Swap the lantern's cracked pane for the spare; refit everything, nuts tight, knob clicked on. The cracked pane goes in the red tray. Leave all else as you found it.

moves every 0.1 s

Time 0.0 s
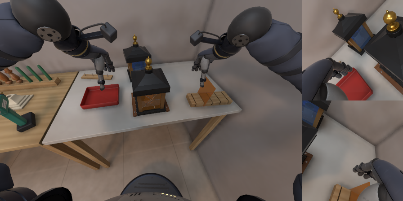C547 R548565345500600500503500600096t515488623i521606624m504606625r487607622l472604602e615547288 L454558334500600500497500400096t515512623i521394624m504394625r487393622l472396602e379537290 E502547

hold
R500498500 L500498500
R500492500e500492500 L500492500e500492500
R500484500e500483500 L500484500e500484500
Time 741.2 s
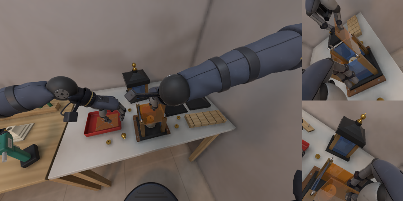C545 R499587325494600506484493598000t515541623i524551625m506553624r490543556l478542551e582511299 L456598318500600500407500462034t515478624i524429626m506429626r490460566l479461560e365548269 E500545

R500529499
R500529499501499500500
R501529499t508543471i492473483
R501529500
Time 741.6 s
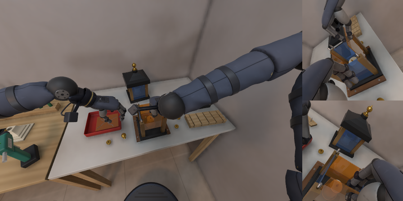C545 R499600325494600507483492598000t515541623i524551625m506553624r490543556l478542551e579518304 L456598318500600500407500462034t515478624i524429626m506429626r490460566l479461560e365548269 E500545

R500528500e491516511
R500525500
R500520500
R500516499
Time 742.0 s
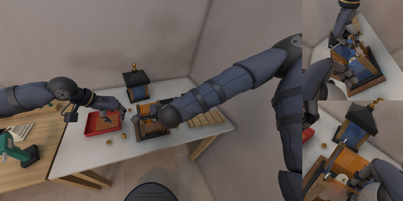C545 R499611325494600507483492598000t515541623i524551625m506552624r490543556l478542551e577525308 L456598318500600500407500462034t515478624i524429626m506429626r490460566l479461560e365548269 E500545

R500511499
R501506500
hold
hold
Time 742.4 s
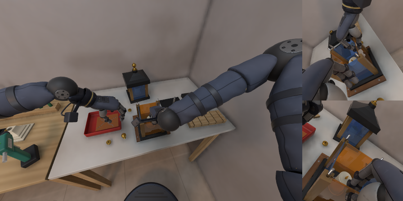C545 R500614325494600507483492598000t515541623i524551625m506552624r490543556l478542551e576527309 L456598318500600500407500462034t515478624i524429626m506429626r490460566l479461560e365548269 E500545

hold
R500500500t506535481i494479489m499483490
Rt502513495i498493497m500494497 L500500500
Rt500499500i500501500m500501500
Rt500498500i500502500m500502500
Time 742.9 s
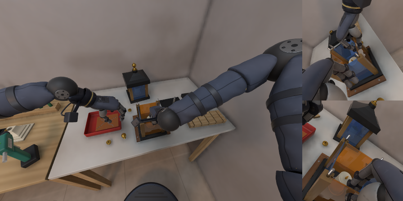C545 R499614325494600507483492598000t515539623i524552625m506553625r490543556l478542551e576527309 L456598318500600500407500462034t515478624i524429626m506429626r490460566l479461560e365548269 E500545

Rt500497500i500503500m500503500
Rt500497500i500504500m500504500
Rt500488500i500514499m500513500r500498504l501498503
Rt500490501i500512500m500511501r500499504l500499503
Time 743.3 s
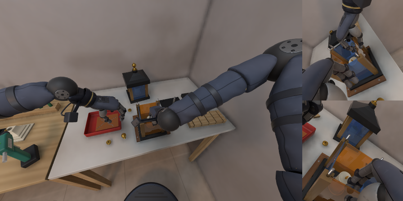C545 R499614325494600507483492598010t515534624i524558625m506560625r490542556l478541551e576527309 L456598318500600500407500462034t515478624i524429626m506429626r490460566l479461560e365548269 E500545

Ri500509500r500498507l501498505
Rl500499503
R500498500r500500504
R500486500r500500502l500500502
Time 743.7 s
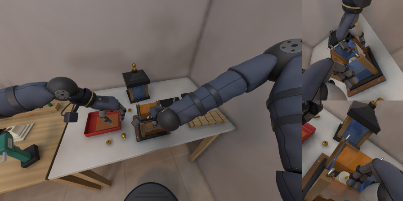C545 R499613325494600507483492598026t515526624i524567625m506567625r490540563l478539556e576527309 L456598318500600500407500462034t515478624i524429626m506429626r490460566l479461560e365548269 E500545

R500473500r500500502e503478489
R500467499r500500502
R500468499l501500502
R500480499r500500501
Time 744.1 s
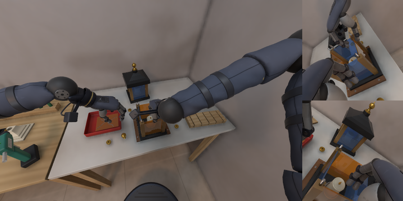C545 R499603325494600507483492598026t515526624i524567625m506567625r490540565l478540558e579518305 L456598318500600500407500462034t515478624i524429626m506429626r490460566l479461560e365548269 E500545

R500493500
hold
hold
R500500500
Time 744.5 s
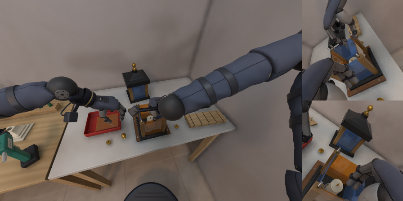C545 R499599325494600507483492598026t515526624i524567625m506567625r490540566l479539559e579517304 L456598318500600500407500462034t515478624i524429626m506429626r490460566l479461560e365548269 E500545

hold
R500492500 L500492500
R500478500 L500478500
R503473504 L500476505500499500500t500501500i500499500m500498500
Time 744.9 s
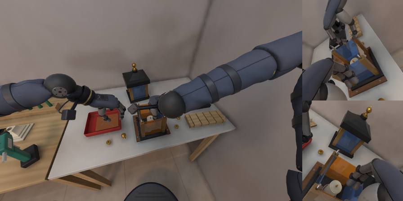C545 R499595325494600507483492598026t515526624i524567625m506567625r490540566l479539559e580515302 L456594318500600500407500462034t515478624i524429626m506429626r490460566l479461560e365547268 E500545

R508481511500500499500e513490489 L501489513500497500500
R515494522499499499500e517499492 L501508524500493500500
R522505534498499499500e522509495 L501525536500490500500t500501500
R527512541498499499500e524516497 L502535542500489500500
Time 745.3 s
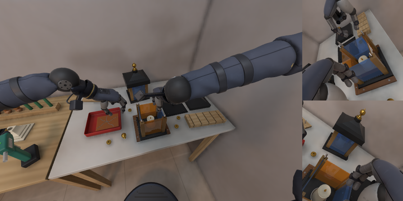C545 R505591334496600506482494598026t515526624i524567625m506567625r490540566l479539559e587515299 L456596328500600500411500454036t515479624i524428626m506427626r490460566l479461560e368547274 E500545

R528514542499498499500e521517497 L502538544500489500500
R528513541499498499500e518515497 L501538543500488500500
R528512540499498499500e514514498 L500538542501488500500
R527513540e511514500 L500539541501489500500
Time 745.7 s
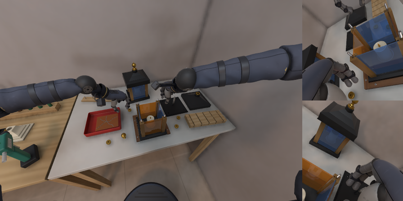C545 R517597351497600503479496598026t515526624i524567625m506567625r490540566l479539559e595521298 L457611346500600500420500440037t515479624i524428626m506427626r490460566l479461560e374551284 E500545

R527516539499499499500e507514503 L501540541501489500500
R526518539499498499500e504515505 L501541541501489500500
R525520538500498499500e503518506 L501542539501489500500
R525523536500499499500e503527508 L500539534501490500500
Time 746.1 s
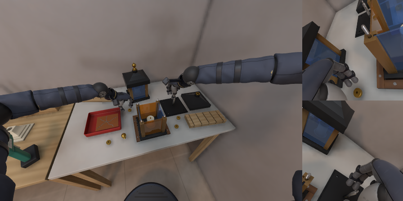C545 R528605367499600501476498597026t515526624i524567625m506567625r490540566l479539559e597528299 L457629363500600499431499428037t515479624i524428626m506427626r490460566l479461560e383558295 E500545

R525525535499499499500e502529509 L500532528501492500500
R522524532499499499500 L500521519501495500500
R517521526500499499500 L501509509
R511514516 L500502502501499500500
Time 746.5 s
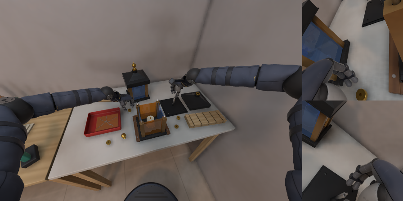C545 R537615381500600499475501597026t515526624i524567625m506567625r490540566l479539559e596538303 L457639371500600500437500423037t515479624i524428626m506427626r490460566l479461560e389563299 E500545

R505505506
R501500501
hold
hold
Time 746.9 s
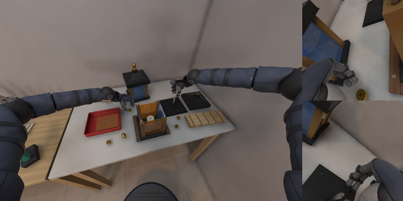C545 R539617383500600500475500597026t515526624i524567625m506567625r490540566l479539559e596540304 L457639371500600500437500422037t515479624i524428626m506427626r490460566l479461560e389563299 E500545

hold
hold
R499500499
hold
hold
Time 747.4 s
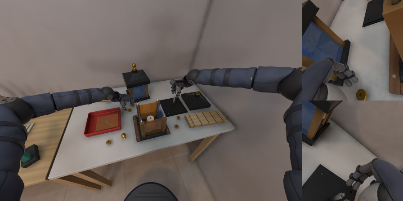C545 R539617383500600500475500597026t515526624i524567625m506567625r490540566l479539559e596540304 L457639371500600500437500422037t515479624i524428626m506427626r490460566l479461560e389563299 E500545

hold
L500512499
L500522499t500496500i500506500m500505500
L500519499t500495500m500506500
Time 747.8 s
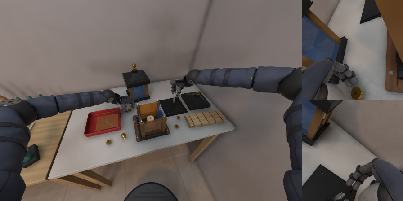C545 R539617383500600500475500597026t515526624i524567625m506567625r490540566l479539559e596540304 L457643371500600500437500422035t515479624i524429626m506428626r490460566l479461560e390565300 E500545

Li500507499
Lt500496500i500505499m500506499
Lt500496500i500503500
Lt500496500m500503500
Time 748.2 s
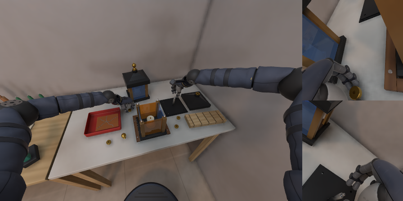C545 R539617383500600500475500597026t515526624i524567625m506567625r490540566l479539559e596540304 L457645371500600500437500422022t515473624i524436625m506436625r490460566l479461560e390566300 E500545

Lt500492498i499503499m500503499l500500499
Lt503474491i498513496m500512495r500500498l500500498
Lt505461481i497520492m499520490r500500497l501500497
Lt504466484i497518493m499517491r500500497
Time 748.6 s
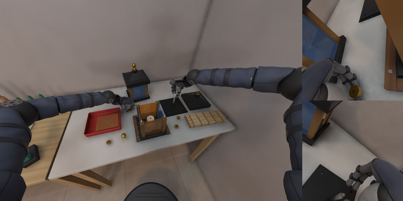C545 R539617383500600500475500597026t515526624i524567625m506567625r490540566l479539559e596540303 L457645371500600500437500422016t516468623i525437625m506437625r490460564l479461557e390566300 E500545

Lt503470487i497517494m499517493r500500497l501499497
Lt502475490i497514495m500514494r500500497
Lt501480493i498512496m500511496r500500497l500500498
R500501500 Lt500487496i498508498m500508497r500500497l500500498
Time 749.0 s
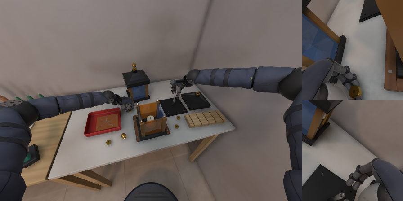C545 R539617383500600500475500597026t515526624i524567625m506567625r490540566l479539559e596540304 L457645371500600500437500422017t516469624i524437625m506437625r490460560l479461555e390566300 E500545

R500509500 Lt500492498i498505499m500505498l500500498
R499518501500499500500 Lt500495499i499504499m501504499r500499497l500499498
R499522501 Lt500496499i499503499m501503499
R500522500e496510504 Lt500496499r499499499l500499499
